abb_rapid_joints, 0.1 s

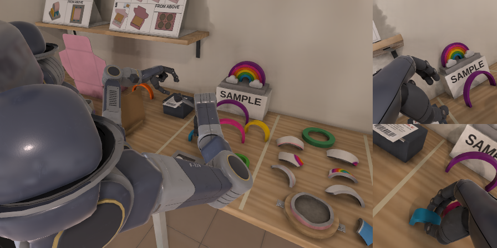R joints -11 61 -63 53 47 -52 29, 552 195 54, -13 20 -97, 83 55 0, 18, tips 15 29 124, 24 61 126, 6 62 125, -9 40 59, -21 40 53. L joints -20 28 70 115 38 -78 -39, 520 339 211, 66 -21 -73, -75 -17 -63, 48, tips 15 -15 124, 24 -78 125, 6 -79 125, -10 -40 66, -21 -39 59. Torso joints 567. Base. Camera 101 -403 576, 46 70 -55, 83 -56 -1
T_ROB_R: MoveAbsJ [-10.6,60.8,-63.4,53.3,47.1,-52.0,29.0], vmax, fine, tool0;
T_ROB_R: g_MoveTo 18.0;
T_ROB_R: Set_thumb [15.1,28.6,124.1];
T_ROB_R: Set_index [24.0,61.4,125.7];
T_ROB_R: Set_middle [6.3,62.0,124.6];
T_ROB_R: Set_ring [-9.4,40.0,58.5];
T_ROB_R: Set_little [-21.1,39.7,53.4];
T_ROB_L: MoveAbsJ [-19.6,27.5,69.7,114.5,38.2,-77.7,-38.7], vmax, fine, tool0;
T_ROB_L: g_MoveTo 48.0;
T_ROB_L: Set_thumb [15.3,-15.2,124.5];
T_ROB_L: Set_index [23.5,-77.8,125.3];
T_ROB_L: Set_middle [6.0,-78.6,125.2];
T_ROB_L: Set_ring [-9.7,-39.9,66.1];
T_ROB_L: Set_little [-21.0,-39.0,59.4];
Set_torso [566.8];
Set_base [0.0,0.0,0.0];

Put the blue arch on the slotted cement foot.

T_ROB_R: MoveAbsJ [-10.3,61.9,-62.8,54.6,47.2,-53.8,29.3], vmax, fine, tool0;
T_ROB_R: g_MoveTo 3.3;
T_ROB_R: Set_thumb [19.1,57.6,113.0];
T_ROB_R: Set_index [21.1,45.1,119.9];
T_ROB_R: Set_middle [5.5,48.9,118.6];
T_ROB_R: Set_ring [-9.4,40.9,56.9];
T_ROB_R: Set_little [-21.0,40.5,52.5];
T_ROB_L: MoveAbsJ [-19.6,27.5,69.7,114.6,38.3,-77.7,-38.6], vmax, fine, tool0;
T_ROB_L: g_MoveTo 48.4;
T_ROB_L: Set_thumb [15.4,-15.3,124.5];
T_ROB_L: Set_index [23.5,-77.9,125.3];
T_ROB_L: Set_middle [6.0,-78.5,125.2];
T_ROB_L: Set_ring [-9.7,-39.8,66.2];
T_ROB_L: Set_little [-21.6,-38.9,59.4];
Set_base [0.0,-0.1,0.0];
